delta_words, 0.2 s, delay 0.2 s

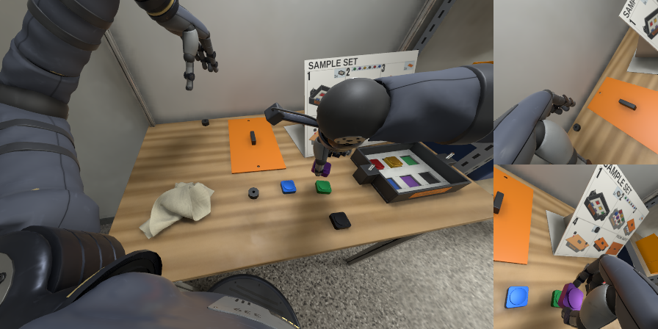R 180 299 266, 13 99 -5, 44 -1 90, 21, tips 15 21 124, 15 71 125, 7 44 63, -10 42 56, -22 42 51. L -109 159 434, 0 100 0, -34 0 -94, 96, tips 15 12 123, 21 -106 124, 4 -106 125, -13 -107 122, -28 -104 102. Base. Head 20 49. Camera 425, 0 75 66, 100 0 0

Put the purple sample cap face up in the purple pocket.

R right 111 down 7 away 9 ccw 13 close 15t501515497i502487497m500500500r500500500l501499501 L left 1 B500500500
